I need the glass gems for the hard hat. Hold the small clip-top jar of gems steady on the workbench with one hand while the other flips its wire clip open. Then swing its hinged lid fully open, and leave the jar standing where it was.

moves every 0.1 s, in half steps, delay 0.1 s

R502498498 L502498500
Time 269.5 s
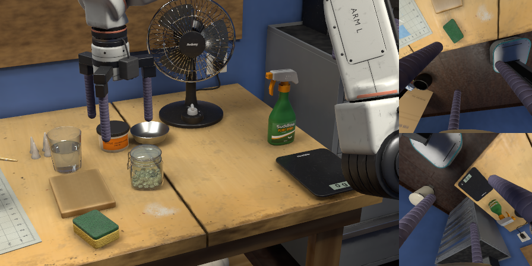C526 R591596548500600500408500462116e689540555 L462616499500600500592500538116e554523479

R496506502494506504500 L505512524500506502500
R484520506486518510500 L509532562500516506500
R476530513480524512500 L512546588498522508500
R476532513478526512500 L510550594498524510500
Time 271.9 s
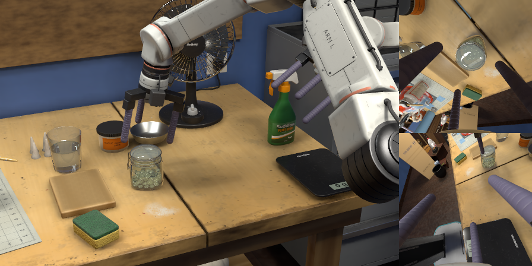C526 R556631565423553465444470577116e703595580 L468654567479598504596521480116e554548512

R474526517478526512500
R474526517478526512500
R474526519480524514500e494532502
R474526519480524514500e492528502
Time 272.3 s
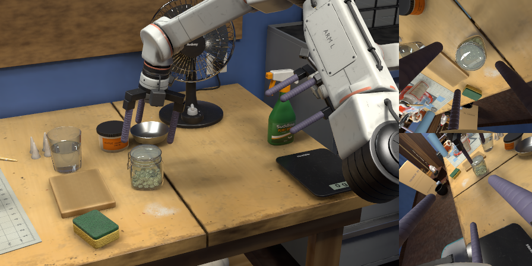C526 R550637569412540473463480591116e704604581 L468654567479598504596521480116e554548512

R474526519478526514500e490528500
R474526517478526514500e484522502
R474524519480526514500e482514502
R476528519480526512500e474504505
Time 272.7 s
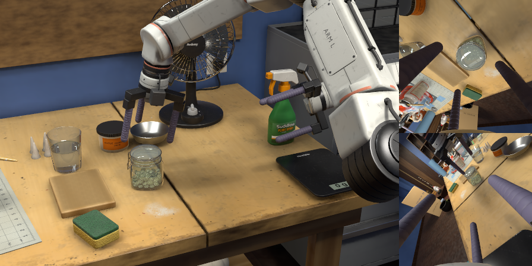C526 R544644574405526485483493598116e702608581 L468654567479598504596521480116e554548512

R476522521480526512500e468496503
R476526519478526514500
R474522521478526514500
R478532518478526512500
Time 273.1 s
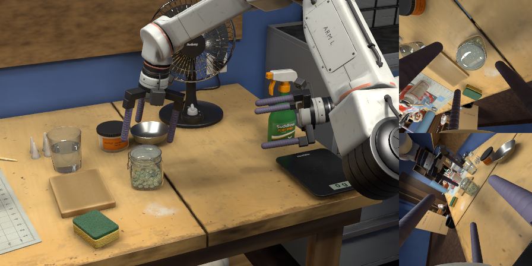C526 R538650579401515501502508600116e696609582 L468654567479598504596521480116e554547512

R484520514486520510500
hold
R502498500
hold
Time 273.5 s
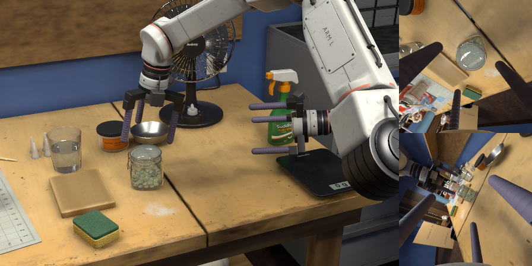C526 R535653581401510511512517598116e691613582 L468654567479598504596521480116e554547512

hold
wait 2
R502494496 L502496496
hold
hold
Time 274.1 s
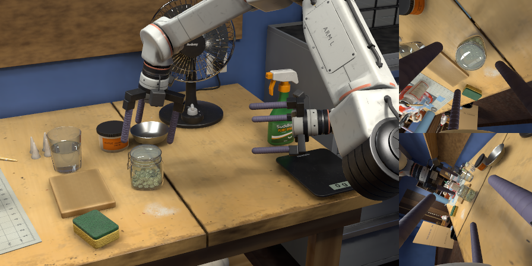C526 R536653581401510511512517598116e691613582 L468654567479598504596521480116e554547512

hold
L500500500500498500500
L490516502500486500500
L478536502500476500500
L474554503500478498500
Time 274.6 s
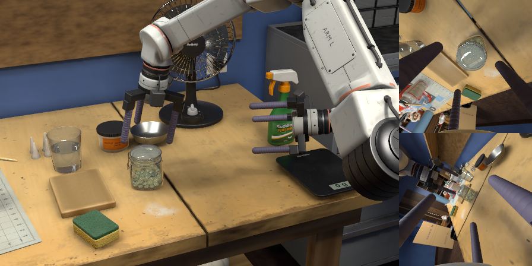C526 R536653581401510511512517598116e691613582 L467655567479598503597521485116e553549513

L478560502500482500500
L482560500
L488558498502498500500
L492548498502500500500
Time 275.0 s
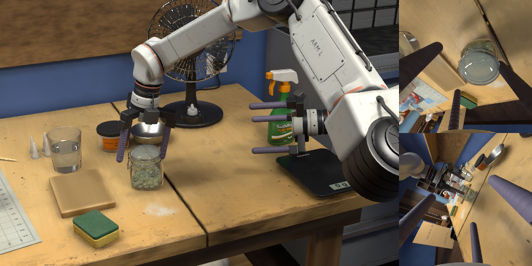C526 R536653581401510511512517598116e691613582 L462668568479598500598521498116e547559518

L494536498e490534514
L498518498
hold
hold
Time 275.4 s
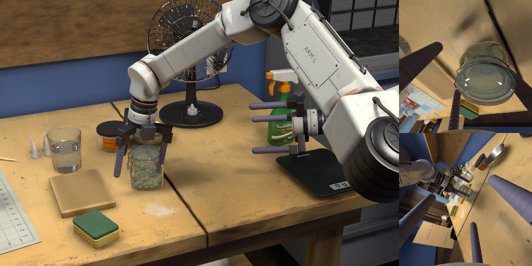C526 R536653581401510511512517598116e691613582 L460677568480598500598520498116e544564520

L502496498500500500460
L500496500500500500460
L500498500500500500460
L502498498500500500460
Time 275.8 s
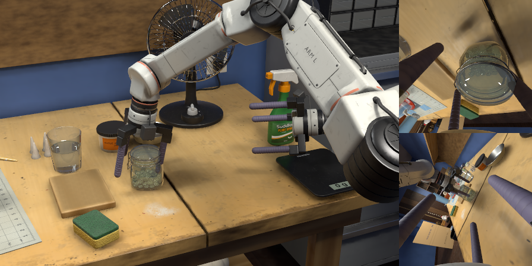C526 R536653581401510511512517598116e691613582 L460677568480598500598520498102e544564520

L502498498500500502460
L502498498500500500460
L502498498500500500460
hold
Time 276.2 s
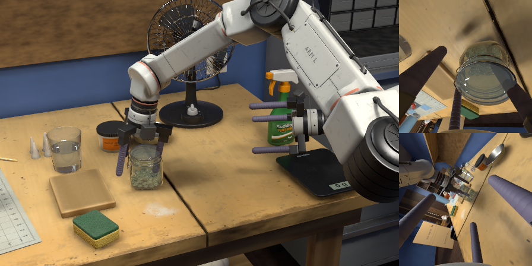C526 R536653581401510511512517598116e691613582 L460677568480598500598520498098e544564520

hold
hold
hold
hold
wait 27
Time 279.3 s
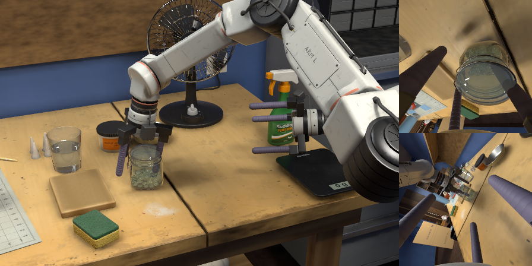C526 R536653581401510511512517598116e691613582 L460677568480598500598520498098e544564520

hold
hold
hold
hold
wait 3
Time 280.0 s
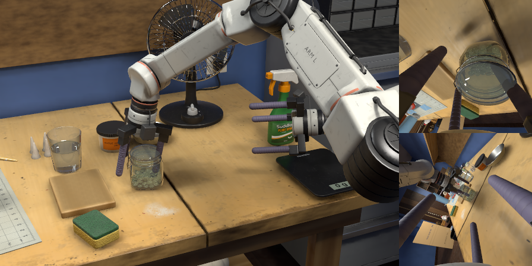C526 R536653581401510511512517598116e691613582 L460677568480598500598520498098e544564520

hold
hold
hold
hold
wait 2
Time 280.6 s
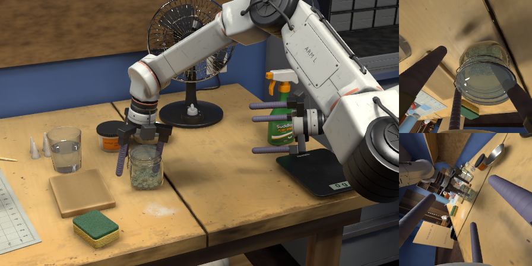C526 R536653581401510511512517598116e691613582 L460677568480598500598520498098e544564520

hold
hold
L514484496500510500500
L524472495500522500500
L530472495502530500500
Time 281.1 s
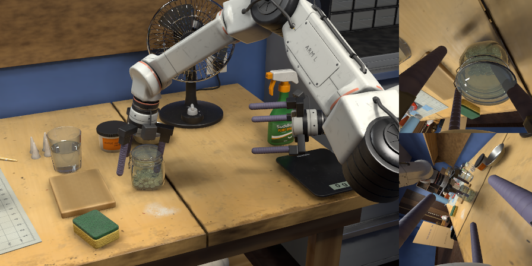C526 R535653581401510511512517598116e691613582 L461676567479598501598521492098e545562520

L534484493500534500500
L536494491500536500500
L536494493500536498500
L536494493500536498500
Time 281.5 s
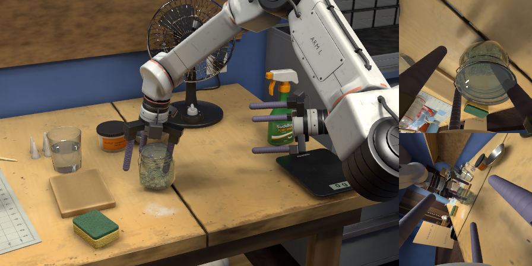C526 R536653581401510511512517598116e691613582 L469674566480598507592522467098e547554515

L534494491500536498500
L534494491500536498500
L536492493500536498500e494482482
L536494491500534498500e494484482
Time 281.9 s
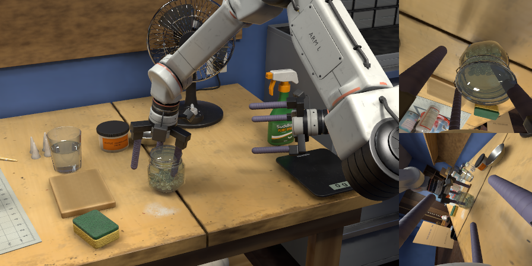C526 R536653581401510511512517598116e691613582 L476674565483598513579521442098e545548510

L536494491500534500500
L536494491500536500500
L536494491500536498500
L536494493498536498500
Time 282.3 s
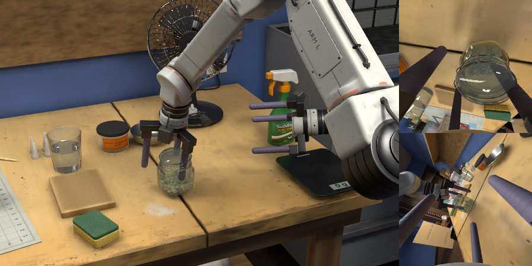C526 R536653581401510511512517598116e691613582 L483674563487598517560522423098e544543504

L536496491498536500500
L536494491500536500500
L536494491500536498500
L536492491500536498500
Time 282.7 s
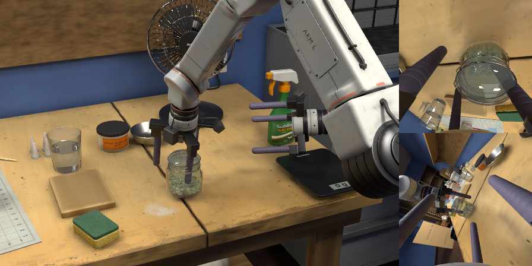C526 R536653581401510511512517598116e691613582 L491674562492598520536521409098e540539498

L534494489498534500500
L536496491498534500500
L536494491500536500500e486498486
L538494489500536498500
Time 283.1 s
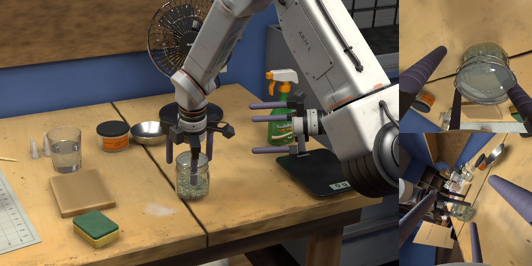C526 R536653581401510511512517598116e691613582 L498674560498598521510521403098e536537493

L534496489498534498500
L526508491498524500500
L516518496500512500500
L508512498
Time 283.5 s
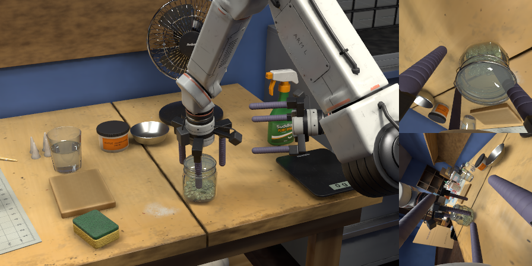C526 R536653581401510511512517598116e691613582 L504675559502598521488521403098e533537489

L502502498500500500517
hold
hold
hold
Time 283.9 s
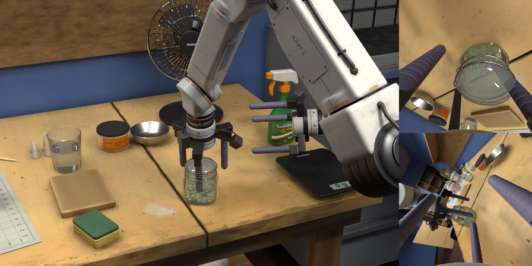C526 R536653581401510511512517598116e691613582 L505677559503598521488521403114e531538489

L502492498
L502460490
R498500496 L500428484
R476514489504500502500 L500420480
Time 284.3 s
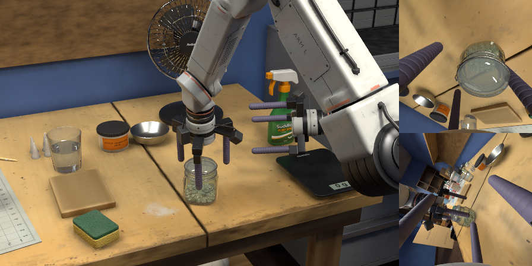C526 R535653581401510511512517598116e691613582 L504671558503598521488521403115e533536487

R452530483508500502500 L500428484e527470471
R442538483510502502500 L500444498
R446538483510502502500 L502458508498500500460
R454532485508500502500 L502476506498500500460
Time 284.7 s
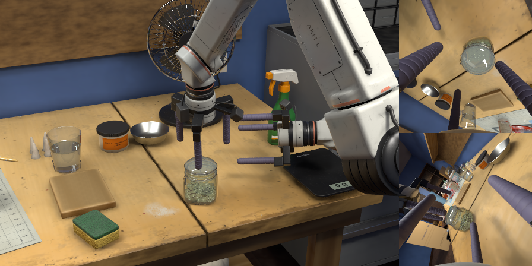C526 R525660578401508511512511599116e681618581 L504657556503598521488521403115e538528479

R466524487506500502500 L502490500500500500460
R482512492504500500500 L502496498500500500460
R496500496 L502498498500500500460
L504498500500500500460
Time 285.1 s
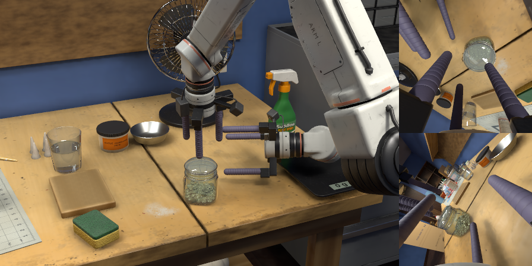C526 R518665576401507511512508599116e672623579 L504655556503598521488521403075e540527479

L504498500500500500460
L502498500500500500460
L502498498500500500478
hold
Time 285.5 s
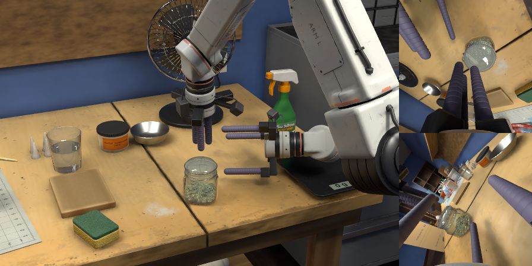C526 R518665576401507511512508599116e672623579 L504655557503598521488521403012e539527479

hold
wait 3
R504498500 L504496500
hold
hold
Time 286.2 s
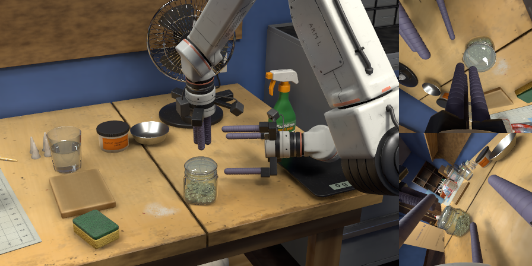C526 R518665576401508511512508599116e672622579 L504655557503598521488521403013e539527479

hold
R464506497494498506500 L502508502
R430514492490498510500 L500516504
R430516486496498506500 L498520504
R448504483504500502500 L500518504
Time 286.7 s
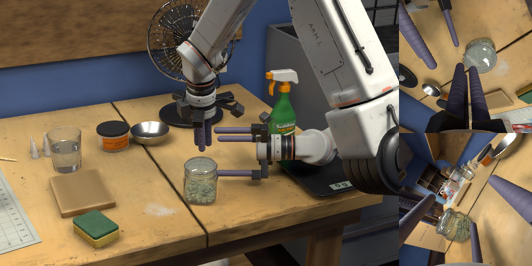C526 R511667576401504510510512599116e666629576 L504657557503598520488521403013e539528480

R472496485 L504516504
R490496490 L504518504
R500496494 L504520502
R502498494 L502522500502500502500
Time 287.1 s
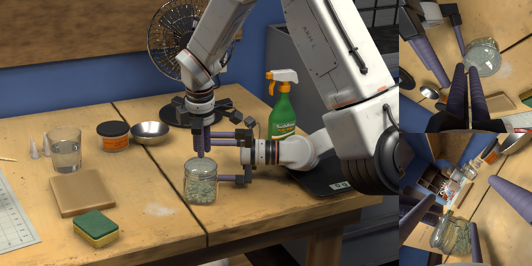C526 R502668573401503510510510599116e658631573 L504662558503598521488521403013e537530483

R502498492 L502526498
R500500492 L504534498
R498500492 L504536498
R498500492
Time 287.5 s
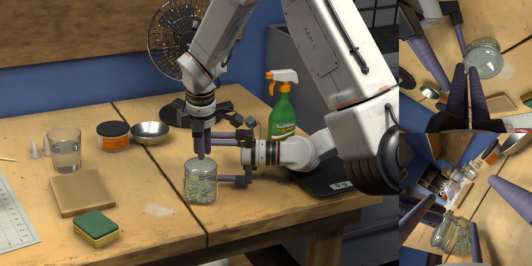C526 R503667572401503511511509599115e657631573 L504663558502598522488522403012e536531483

hold
hold
R500486492498498502500
R500472492500498504500e510496504
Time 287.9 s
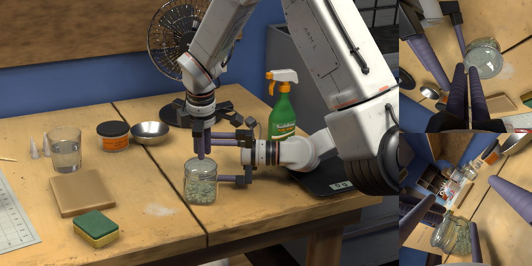C526 R503667572401503511511509599116e657631573 L504663558502598522488522403012e536531484

R500466492494498504500e510504502 L504538498
R500468496486498506500e512504502 L504540498
R500464502474498509500e510510500 L504546498
R498460506462498509500 L504552496502498500500
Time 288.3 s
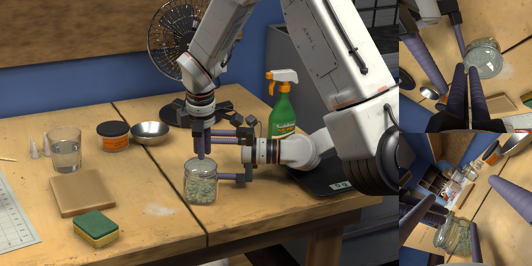C526 R503666573401502511511512599116e659632573 L504663558503598521488521403012e536531483

R498460510456498511500 L504554496
R498460510454498513500 L504556496
R498460512452500515500
R498462510450500515500 L504552496
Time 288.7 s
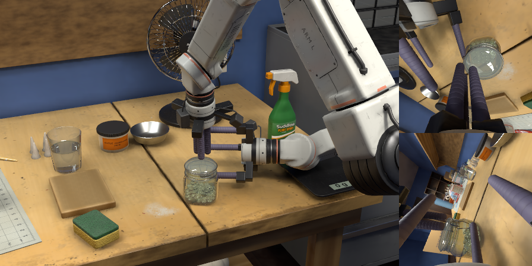C526 R504668577401503511512535593116e661636572 L504663558503597522488522403012e536531483

R494478490450496513500 L504542498
R500518514460498505500 L504534498
R500510518 L504530498498500500500
R502504518492500500500 L502528498
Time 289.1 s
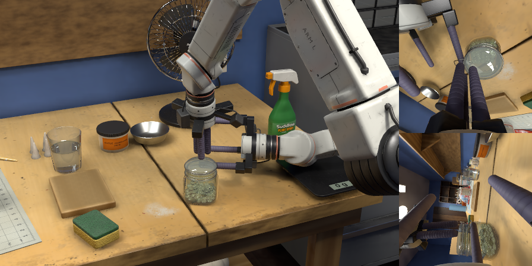C526 R503665579400500509507560580116e662645569 L504663558502597522488522403012e535531483

R502500510
hold
hold
R520496510512500496500 L502518498
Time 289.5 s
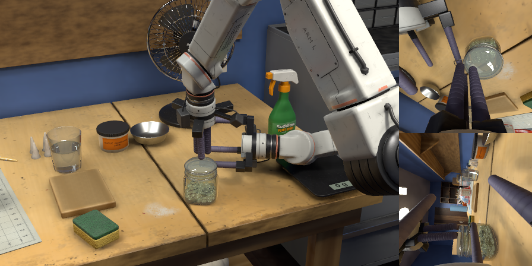C526 R504666581400500509508561579116e663646569 L504663558502598522488522403012e536531483

R544490517524500491500 L502506498498500500500
R562480509530498489500 L500492500e510498506
R574468496532498489500 L502480498
R580460492532498491500 L504474484
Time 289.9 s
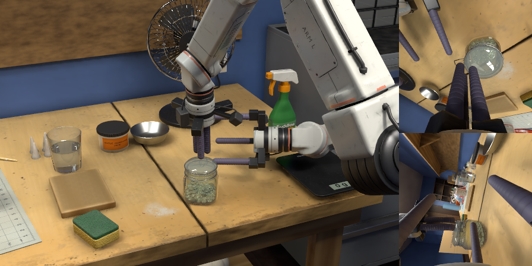C526 R514663584401505510511545588116e671637575 L504662559503598520488521403013e537531484

R580460490532496491500 L505478472500498500540
R578462490530496491500 L504490480500498500540
R572466494528498491500 L502496494500500500540
R544480495518498496500 L502500498500500500540
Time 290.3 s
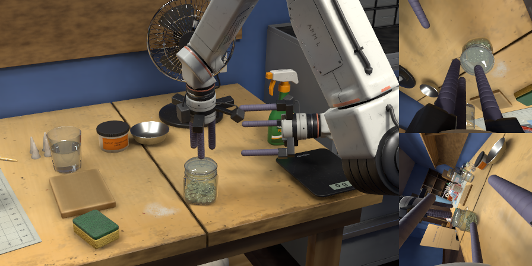C526 R531655583401509510512523597116e685617581 L504658555502598521489521403048e539528480

R514494496 L500500500500500500540
L500500500500500500540
R500498498 L502498498500500500521
hold
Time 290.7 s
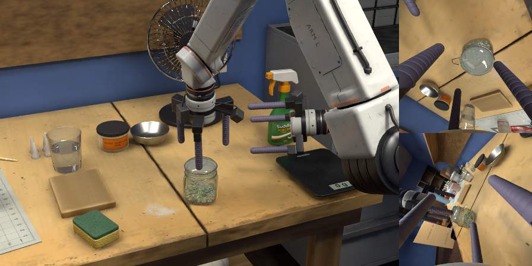C526 R535654582401510510512518598116e689611582 L504659555503598521489521403115e538528479

L502498498
hold
hold
hold
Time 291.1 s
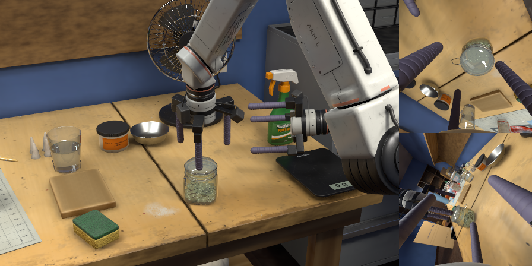C526 R535654582401510510511518598116e689612582 L504659555503598521489521403115e538528479

hold
hold
hold
R500498496
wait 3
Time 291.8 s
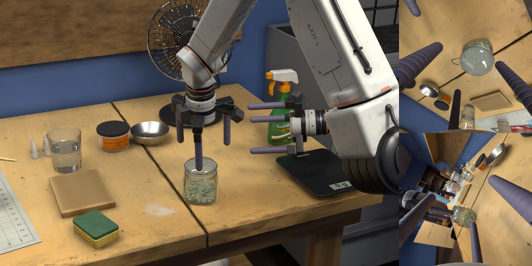C526 R534654582401510510511518598116e689611582 L504659555503598521489521403115e538528479

L502530506500502502500
L504562512500504502500
L504568514
L502554512
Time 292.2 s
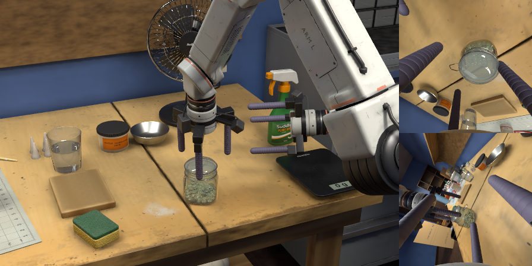C526 R535654582401510510511518598116e689611582 L505668557502598520487520403115e536531484

L502540506
L504530504
L504516502
hold
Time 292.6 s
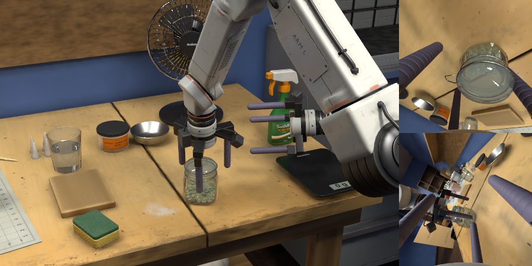C526 R534654582401510510511518598116e689611582 L505677559502598520487520403115e532537489

hold
L500496498500500500460
L500496498500500500460
L502498500500500500460
L502498500500500500460
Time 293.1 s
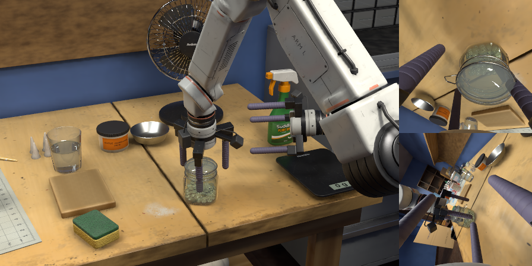C526 R534654582401510510511518598116e689611582 L505677559502598520487521403098e532537490

L502498500502500500460
L502498500502500500460e502504508
L502498498500500500460e506504510
Le500504506
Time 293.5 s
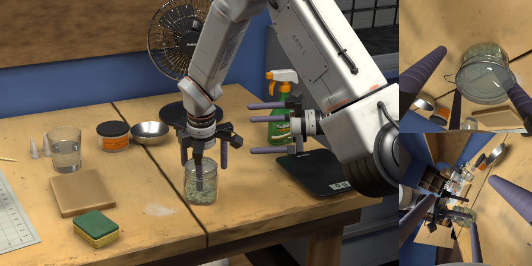C526 R534654582401510510511518598116e689611582 L505677559503598521487521403098e532537490

hold
hold
hold
L502498500
hold
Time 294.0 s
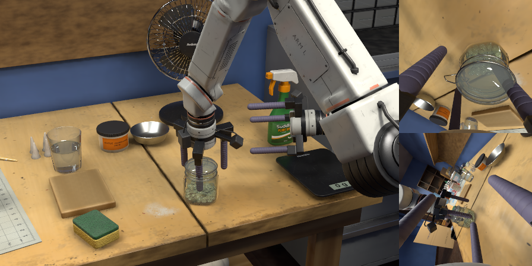C526 R535654582401510510511518598116e689611582 L505677559503598521487521403098e532537490

hold
hold
hold
hold
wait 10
